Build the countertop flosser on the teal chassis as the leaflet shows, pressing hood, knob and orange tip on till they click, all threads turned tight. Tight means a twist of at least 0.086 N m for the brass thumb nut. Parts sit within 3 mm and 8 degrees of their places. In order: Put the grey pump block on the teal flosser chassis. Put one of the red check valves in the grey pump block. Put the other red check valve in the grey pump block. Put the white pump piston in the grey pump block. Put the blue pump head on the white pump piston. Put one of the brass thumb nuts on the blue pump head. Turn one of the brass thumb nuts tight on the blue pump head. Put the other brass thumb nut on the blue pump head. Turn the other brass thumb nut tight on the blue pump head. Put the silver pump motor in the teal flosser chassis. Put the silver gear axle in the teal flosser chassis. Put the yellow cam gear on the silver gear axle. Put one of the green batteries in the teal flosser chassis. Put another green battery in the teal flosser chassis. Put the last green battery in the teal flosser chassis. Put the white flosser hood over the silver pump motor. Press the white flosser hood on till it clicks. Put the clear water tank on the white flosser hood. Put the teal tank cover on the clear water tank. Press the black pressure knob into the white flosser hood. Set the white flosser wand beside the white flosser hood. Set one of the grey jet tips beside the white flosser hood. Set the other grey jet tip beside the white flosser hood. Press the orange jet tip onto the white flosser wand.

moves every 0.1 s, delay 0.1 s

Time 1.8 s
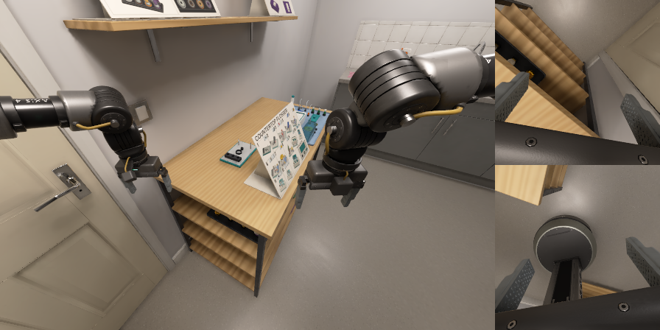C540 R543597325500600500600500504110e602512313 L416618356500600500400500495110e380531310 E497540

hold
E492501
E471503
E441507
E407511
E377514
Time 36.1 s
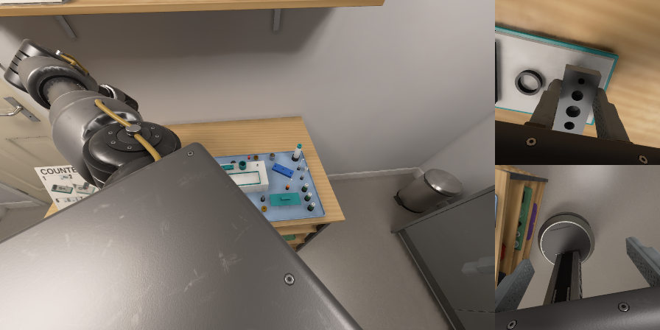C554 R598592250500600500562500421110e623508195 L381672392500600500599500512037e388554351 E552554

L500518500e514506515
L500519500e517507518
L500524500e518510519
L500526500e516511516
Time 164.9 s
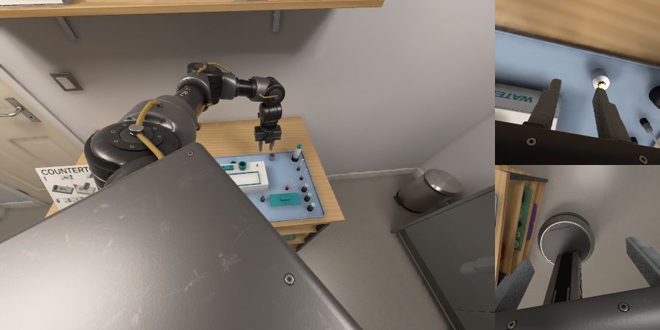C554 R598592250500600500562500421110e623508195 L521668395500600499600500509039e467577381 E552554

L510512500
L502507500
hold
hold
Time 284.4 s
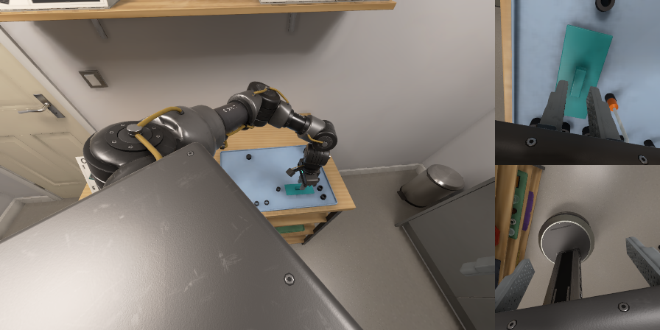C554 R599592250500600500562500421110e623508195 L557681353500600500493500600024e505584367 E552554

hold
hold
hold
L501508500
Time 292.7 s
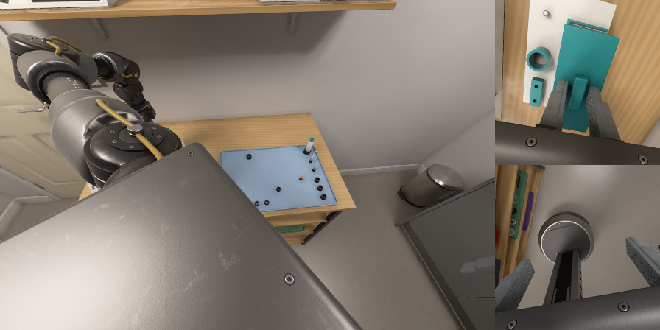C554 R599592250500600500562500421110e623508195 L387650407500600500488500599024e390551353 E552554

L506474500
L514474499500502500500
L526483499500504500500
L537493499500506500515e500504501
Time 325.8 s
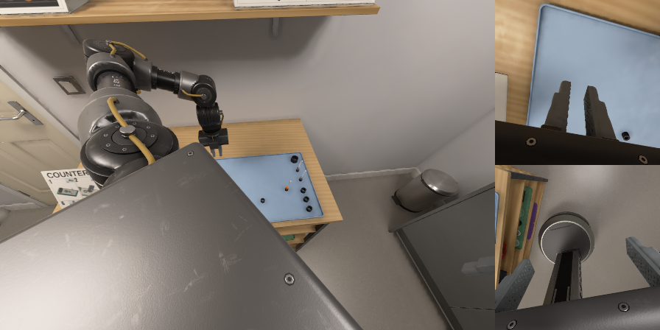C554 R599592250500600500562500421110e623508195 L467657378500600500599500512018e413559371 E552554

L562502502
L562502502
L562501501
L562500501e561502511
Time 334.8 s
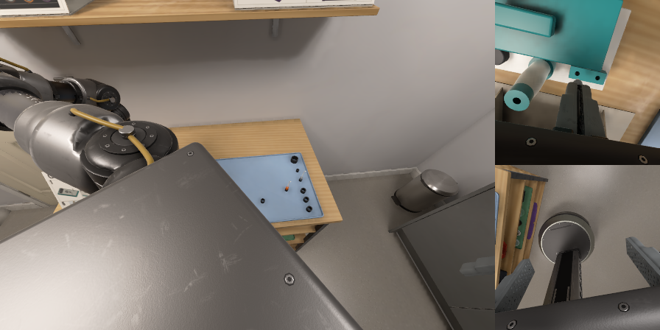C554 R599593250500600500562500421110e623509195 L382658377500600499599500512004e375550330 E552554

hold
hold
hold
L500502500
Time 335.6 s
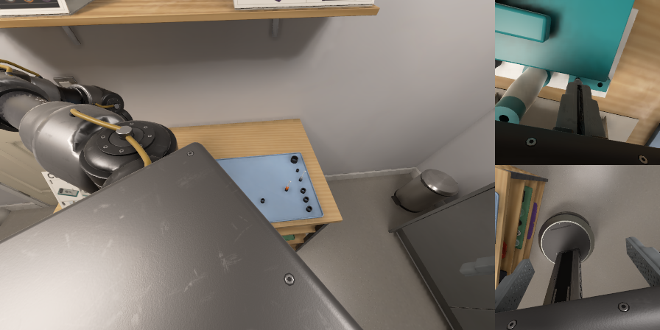C554 R599593250500600500562500421110e623509195 L382663377500600500599500512004e375552331 E552554

L500508500
hold
hold
L500500500
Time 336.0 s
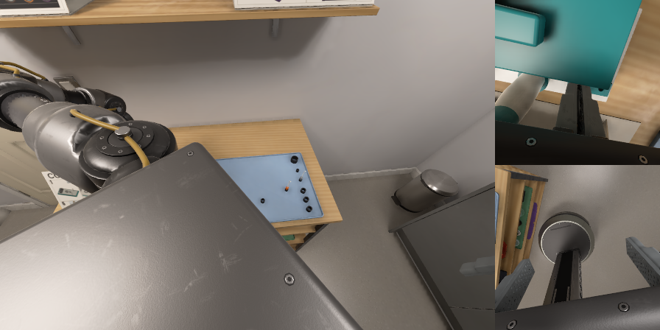C554 R599593250500600500562500421110e623509195 L382665377500600500599500512004e376553333 E552554

hold
hold
L500500500500500500514
hold
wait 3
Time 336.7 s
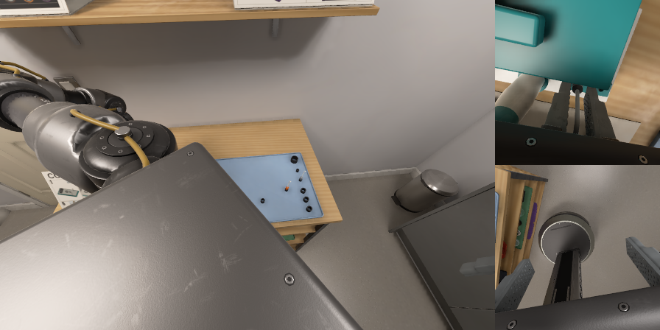C554 R599593250500600500562500421110e623509195 L382665377500600500599500512018e376553333 E552554

hold
L500494500
L500484500
L500469499e494485487
L500454499e492478481
L501447499
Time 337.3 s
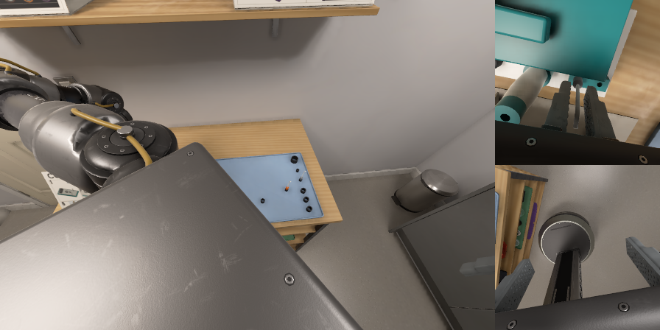C554 R599592250500600500562500421110e623509195 L382660377500600500599500512018e375550331 E552554

L503449499
L511462499
L524478499
L538495499
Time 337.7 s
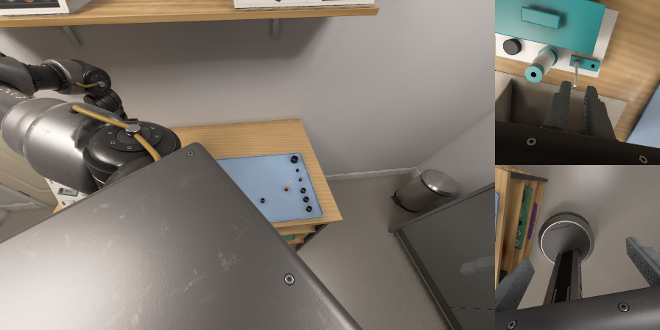C554 R599592250500600500562500421110e623508195 L384642377500600500599500512018e373541326 E552554

L550508498e504510513
L557515497
L560518496
L560517496
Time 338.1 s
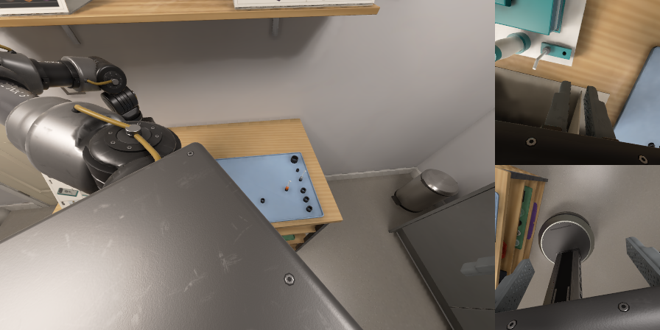C554 R599592250500600500562500421110e623508195 L400642376500600500599500512018e375543330 E552554

L560517496
L559516497
L560516497
L560514496
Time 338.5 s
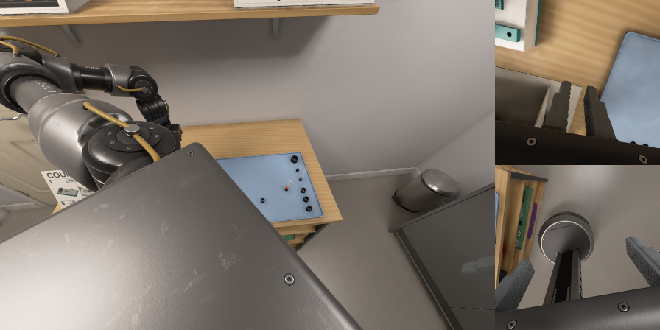C554 R599592250500600500562500421110e623508195 L423649375500600500599500512018e382548343 E552554

L560512496500501499500
L560510496
L561509496
L561508496
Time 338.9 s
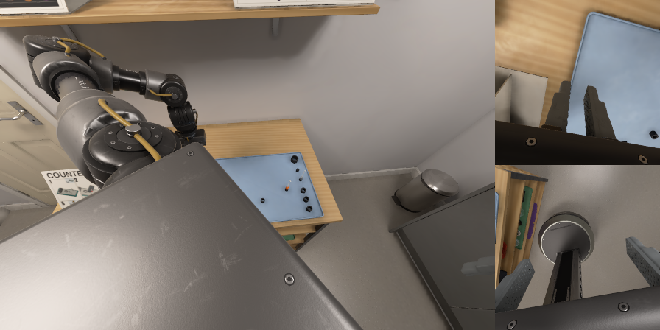C554 R599592250500600500562500421110e623508195 L446654373500600500599500511018e395553358 E552554

L562507496
L562506497e557514534
L561505497e559514529
L561503497e561512525
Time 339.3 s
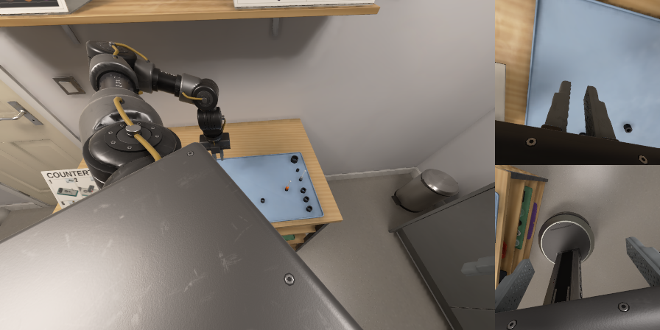C554 R599592250500600500562500421110e623508195 L469657372500600500599500511018e414560372 E552554

L561503495e562512521
L562502496
L561501496
L561501496
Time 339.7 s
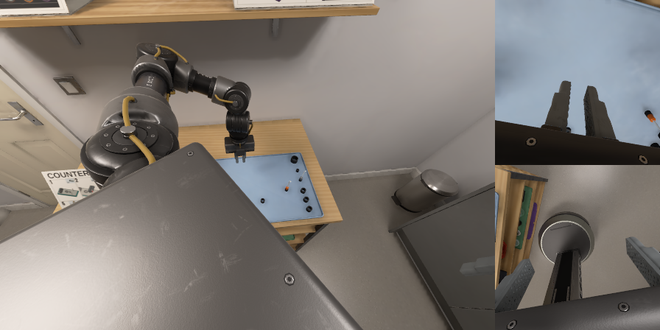C554 R599592250500600500562500421110e623508195 L492658371500600500599500511018e438565381 E552554

L562500496e566499506
L562500497e566497502
L562499497e564497498
L561500496500501500500e560501494
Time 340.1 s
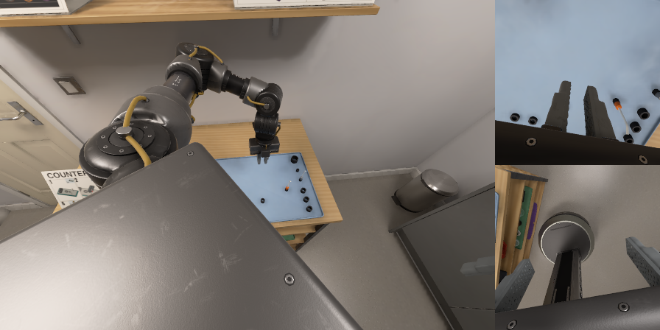C554 R599592250500600500562500421110e623508195 L515658369500600500599500511018e462565383 E552554

L561500496
L561499496
L562499496
L559501496
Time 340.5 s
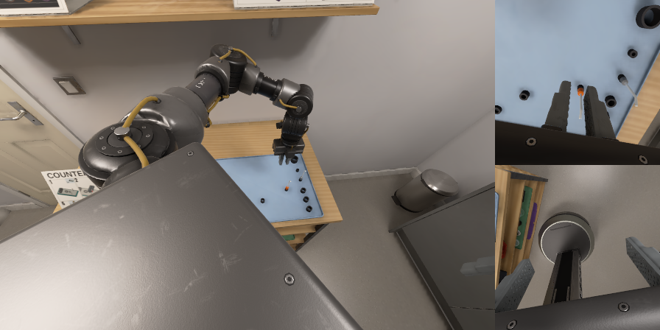C554 R599592250500600500562500421110e623508195 L538658368500600499599500510018e484566380 E552554

L553505497
L540509498
L524514499
L509513500
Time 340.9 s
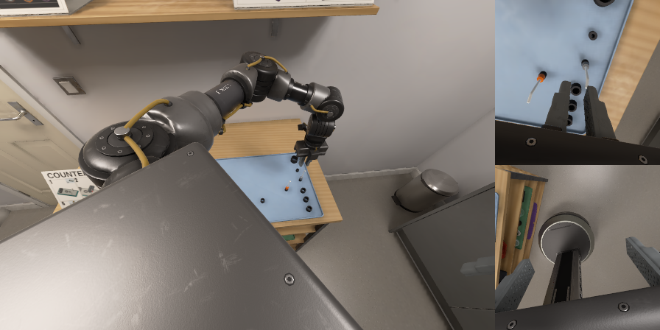C554 R599592250500600500562500421110e623508195 L558660366500600499599500510018e503568372 E552554

hold
hold
hold
hold
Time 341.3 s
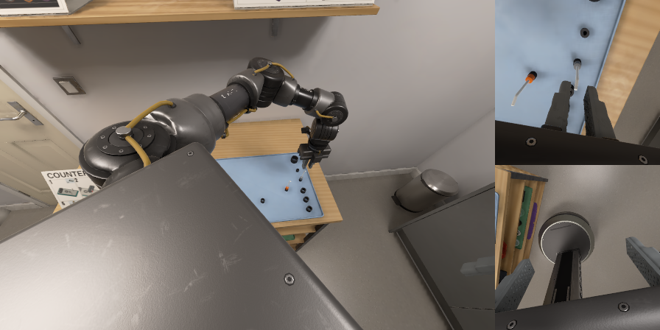C554 R599592250500600500562500421110e623508195 L561663366500600500599500510018e506570370 E552554

L500507500
L500515500
L499527500500501500500
L500534500
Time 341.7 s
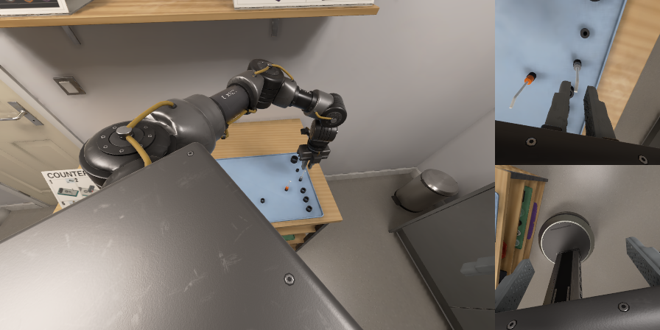C554 R599592250500600500562500421110e623508195 L561666366500600500599500510018e506571370 E552554

L500538500
L501535500
L500527500
L499518499
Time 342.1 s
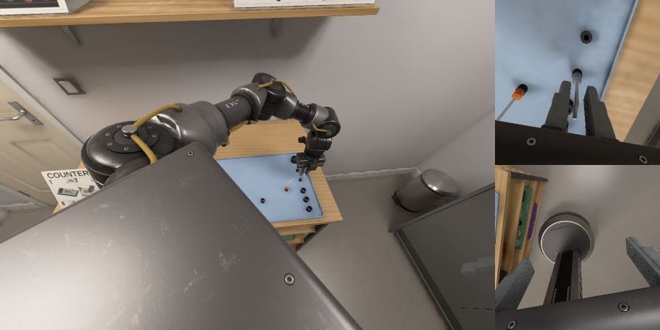C554 R599592250500600500562500421110e623508195 L561679366500600499600500509018e508580366 E552554

hold
hold
hold
L501500500500500500482
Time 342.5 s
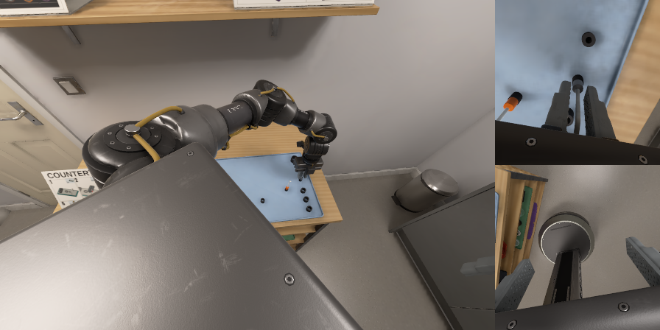C554 R599592250500600500562500421110e623508195 L561683366500600500600500509018e509583365 E552554

hold
hold
hold
hold
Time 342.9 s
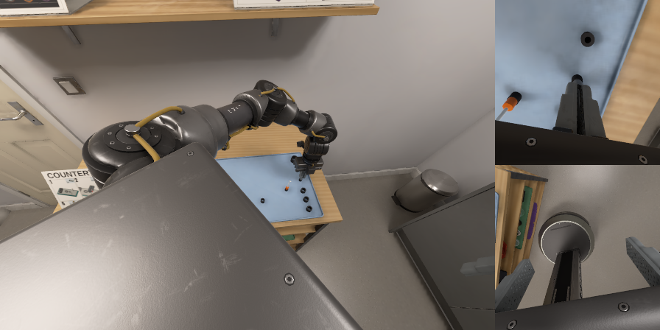C554 R599592250500600500562500421110e623508195 L561684366500600500600500509004e509583365 E552554

hold
L499491500
L497483500
L489477501e487482514
L478479501
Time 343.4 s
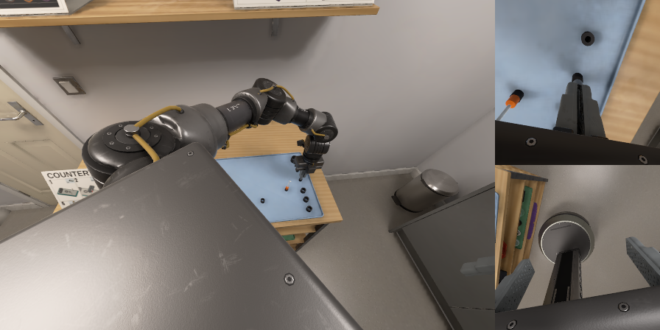C554 R599592250500600500562500421110e623508195 L561681366500600500600500509004e508581366 E552554

L462483503
L449489503
L440495504
L438498504500499500500
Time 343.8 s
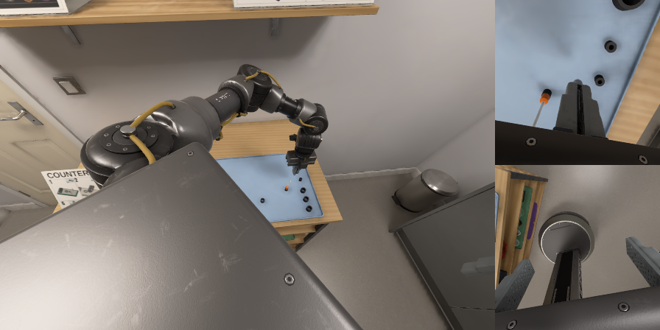C554 R599592250500600500562500421110e623508195 L548674367500600500600500509004e495575374 E552554

L438500504
L438500504
L438500503
L439500504
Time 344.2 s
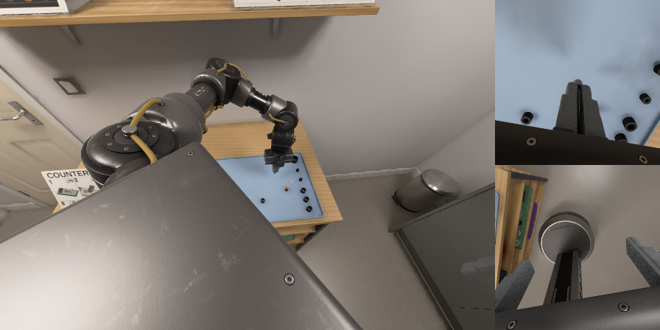C554 R599592250500600500562500421110e623508195 L525673369501600501599499510004e474574381 E552554

L438499504e443492502
L438499504e443489499
L437498503
L438496503
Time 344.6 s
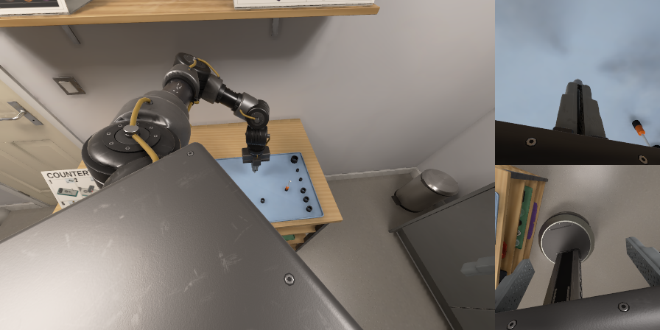C554 R599592250500600500562500421110e623508195 L502673370500600500599500510004e452571382 E552554

L439494504
L439493504
L439491504500499500500
L438490504
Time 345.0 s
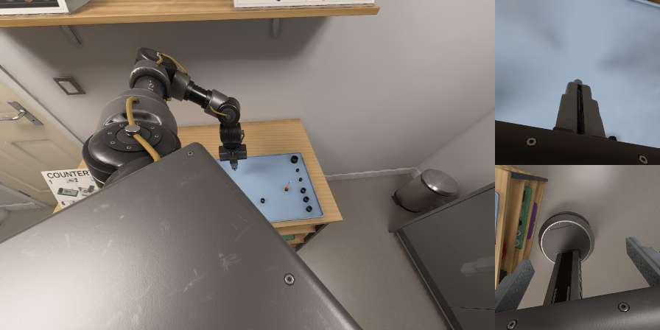C554 R599592250500600500562500421110e623508195 L479671372500600500599500510004e429567378 E552554

L439487504
L440485504
L441483504
L442481503
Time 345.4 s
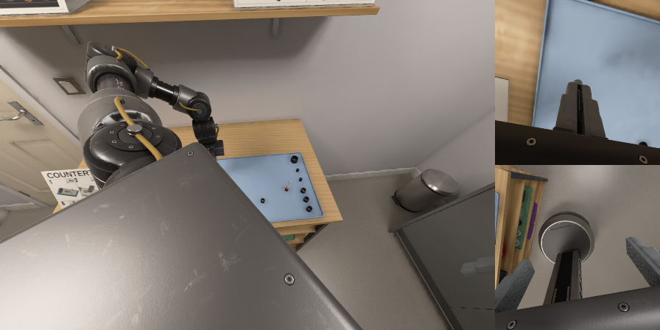C554 R599592250500600500562500421110e623508195 L456667374500600500599500511004e407560368 E552554

L442478503e455481461
L443476503e458485458
L445474503e464486458
L445473503499499501500e467483459
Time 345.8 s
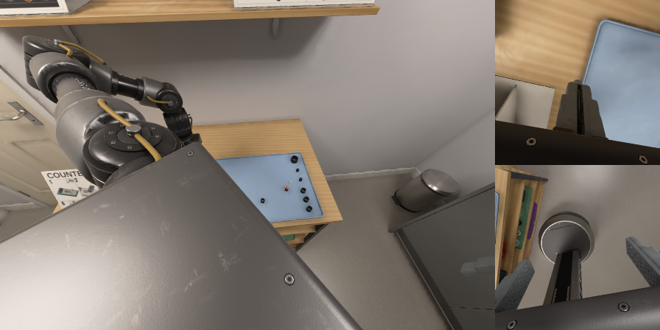C554 R599592250500600500562500421110e623508195 L434659375501600500599499511004e390552353 E552554

L445471503
L446470504
L446471504
L447472504
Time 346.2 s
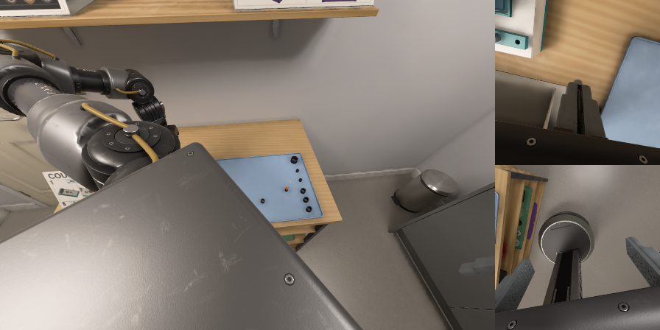C554 R599593250500600500562500421110e623509195 L413649376500600500599500512004e379547338 E552554

L451476504
L457483503
L470494502e496497489
L483503501
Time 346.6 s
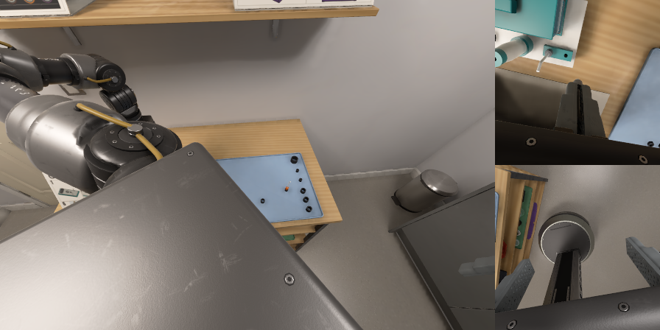C554 R599593250500600500562500421110e623509195 L395640378500600499599500512004e375540329 E552554

hold
hold
L501501500
hold
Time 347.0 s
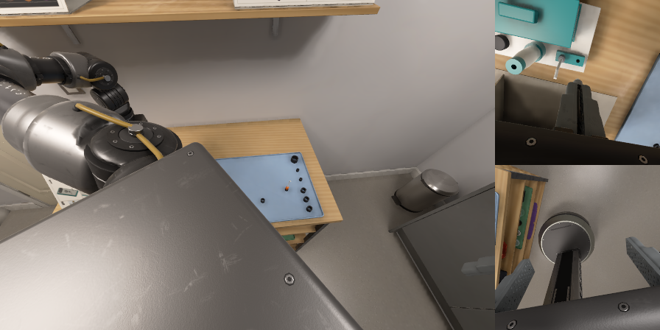C554 R599592250500600500562500421110e623508195 L390640378500600499599500512004e374540327 E552554

hold
L500507500
L500515500
L500526500
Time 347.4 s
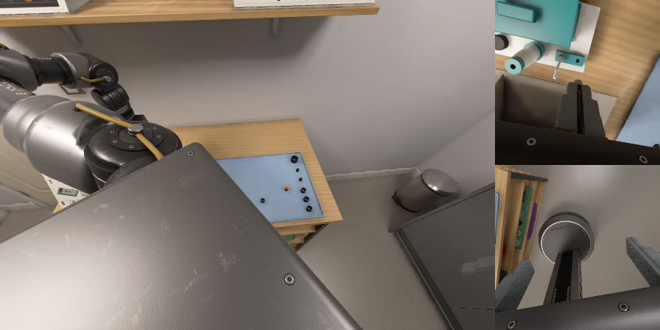C554 R599592250500600500562500421110e623508195 L390640378500600500599500512004e374540328 E552554

L500534501501500500500
L500537501
L500535500e502519508
L500527499e503515508
